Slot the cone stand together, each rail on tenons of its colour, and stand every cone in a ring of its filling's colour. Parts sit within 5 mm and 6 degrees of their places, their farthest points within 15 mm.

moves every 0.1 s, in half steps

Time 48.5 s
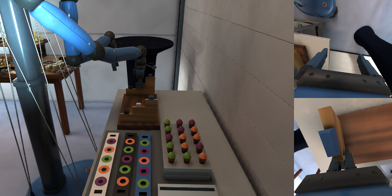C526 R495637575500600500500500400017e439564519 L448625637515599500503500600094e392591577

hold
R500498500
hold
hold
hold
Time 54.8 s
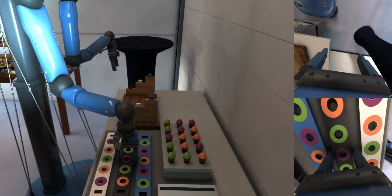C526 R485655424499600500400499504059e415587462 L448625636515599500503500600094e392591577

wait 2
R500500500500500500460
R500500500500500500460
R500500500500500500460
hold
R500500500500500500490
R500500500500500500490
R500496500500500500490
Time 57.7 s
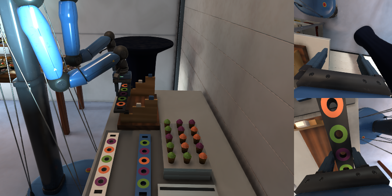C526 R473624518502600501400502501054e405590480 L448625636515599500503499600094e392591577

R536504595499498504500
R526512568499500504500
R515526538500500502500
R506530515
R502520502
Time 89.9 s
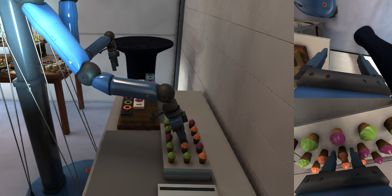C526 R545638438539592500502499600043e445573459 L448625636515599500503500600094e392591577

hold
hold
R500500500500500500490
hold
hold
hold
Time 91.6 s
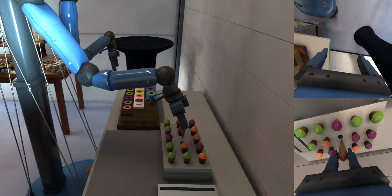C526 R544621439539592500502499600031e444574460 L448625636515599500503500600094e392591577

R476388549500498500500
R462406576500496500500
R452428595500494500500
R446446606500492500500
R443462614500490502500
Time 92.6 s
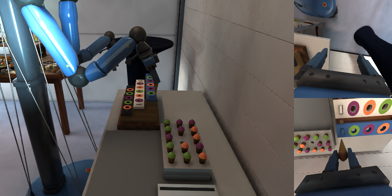C526 R515593495539592505486500599031e428583479 L448625636515599500503500600094e392591577

R438504621502486500500
R440508621502488500500
R441510617500488500500
R441512617500486500500
R441514617502488500500
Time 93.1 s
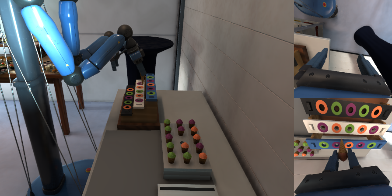C526 R500595525538592509475501597031e419586488 L448625636515599500503500600094e392591577

R441520617502490502500
R441526615502490502500
R444534610502490500500
R446548604500492500500
R455560585500494500500
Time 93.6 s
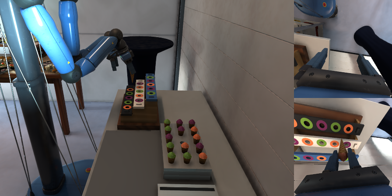C526 R483606558537592513466501594031e414585496 L448625636515599500503500600094e392591577

R471568557
R484558528
R495536509
R502516500
R502506498
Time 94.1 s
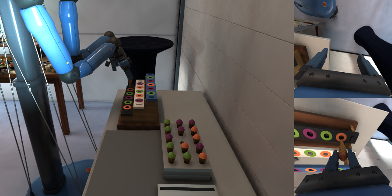C526 R480616564537592513466500594031e411586496 L448625636515599500503500600094e392591577

hold
hold
hold
R500502500
R500508500
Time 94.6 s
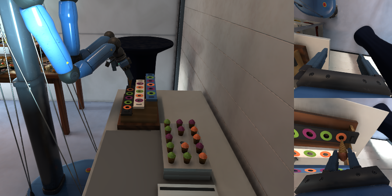C526 R480617564537592513466500594031e411586496 L448625636515599500503500600094e392591577

R498524498
R498538498
R498546500
R498546500
R500538500
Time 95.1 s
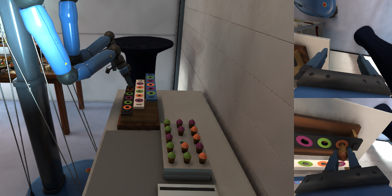C526 R480628564536592513466500594031e409587494 L448625636515599500503500600094e392591577

R500526500
R500516498
R500506500
hold
hold
R500500500500500500512
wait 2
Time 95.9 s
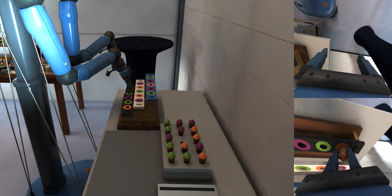C526 R480631564537592513466500594031e409587494 L448625636515599500503500600094e392591577

hold
hold
hold
R498498500
R498492500
R500484498
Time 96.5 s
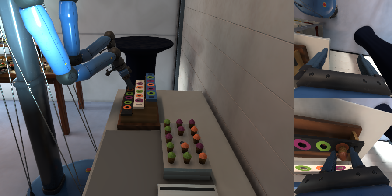C526 R480631564537592513466500594043e409587494 L448625636515599500503500600094e392591577

R500464500
R502444496
R515444474500502500500
R531452444
R543462415500506500500
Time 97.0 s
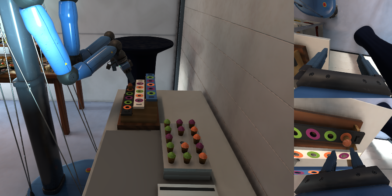C526 R482619560537592513466500594043e410587493 L448625637515599500503500600094e392591577

R554468396500510500500
R559474389500512500500
R561476387500514500500
R561480385498516500500
R559482385498516500500
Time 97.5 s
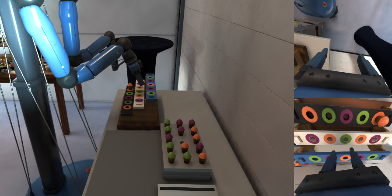C526 R499611527538592509478499597043e413588485 L448625636515599500503500600094e392591577

R561484385500516500500
R561486385500516500500
R561490385498516500500
R561496385498516500500
R561508385498516500500
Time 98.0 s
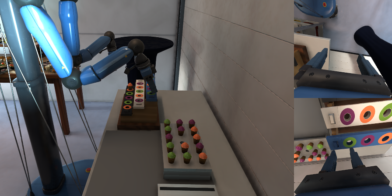C526 R514608498538592504491499600043e422586479 L448625636515599500503500600094e392591577

R559520387498514498500
R556540396500510498500
R548560411500508500500
R532572440
R516572468498502498500
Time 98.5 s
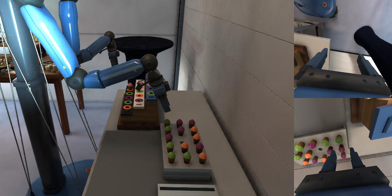C526 R530620469538592500501499600043e429583472 L448625636515599500503500600094e392591577

R505552489
R500528500
hold
R500502502
hold
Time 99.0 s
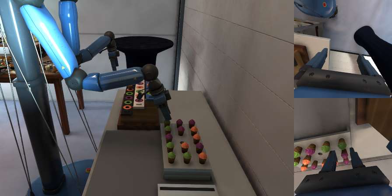C526 R530628468539592500502500600043e428584472 L448625636515599500503500600094e392591577

hold
R500504500
R500512502
R500526502
R502540502
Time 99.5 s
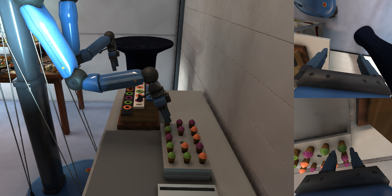C526 R530632468539592500502500600043e428584472 L448625636515599500503500600094e392591577

R502538500
R500530500
R500518500
R498508500
hold
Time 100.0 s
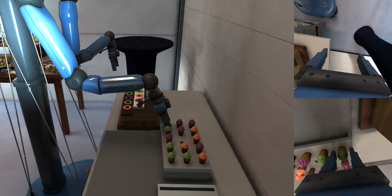C526 R531638468539592500502500600043e428584472 L448625636515599500503500600094e392591577

hold
hold
hold
R500500500500500500490
hold
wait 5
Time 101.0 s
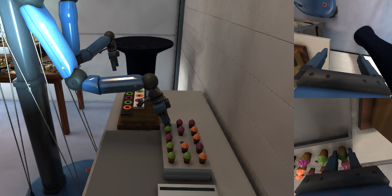C526 R531638468539592500502500600033e428584472 L448625636515599500503500600094e392591577

hold
R500498500500500500497
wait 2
R500494502
R500478502
R500454500
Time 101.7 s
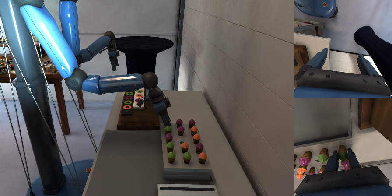C526 R531636468539592500502500600031e428584472 L448625636515599500503500600094e392591577

R500428500
R500402502
R495386509
R487382521
R475392541
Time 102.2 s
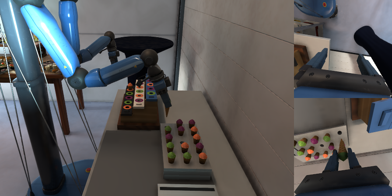C526 R530613470540592500502500600031e431583472 L448625636515599500503500600094e392591577

R462408564
R449430582
R441456595
R436478605
R434496606
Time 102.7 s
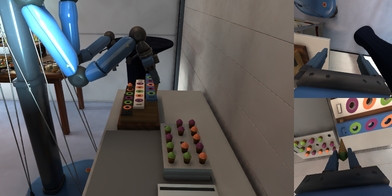C526 R515593493540592499502500600031e427584480 L448625636515599500503500600094e392591577

R434506606
R434508606
R434510606
R436514605
R436522603
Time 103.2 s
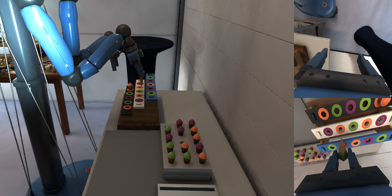C526 R497595522540592499502500600031e418586488 L448625636515599500503500600094e392591577

R436530603
R439542597
R447556586
R459566565
R475570539
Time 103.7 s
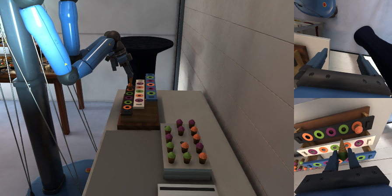C526 R483606545540592499502500600031e410587493 L448625636515599500503500600094e392591577

R490558517
R497534506
R500514500
hold
hold
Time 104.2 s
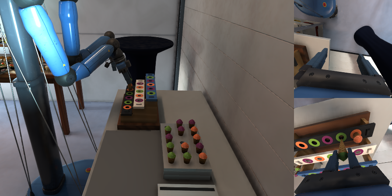C526 R481617549539592500502500600031e408588491 L448625636515599500503500600094e392591577

hold
R500502500
R500508500
R498524500
R498536500
R498544500
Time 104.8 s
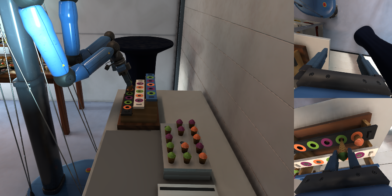C526 R481622549539592500502500600031e407588490 L448625636515599500503500600094e392591577

R500546500
R500538500
R500526500
R500514500
R500506500
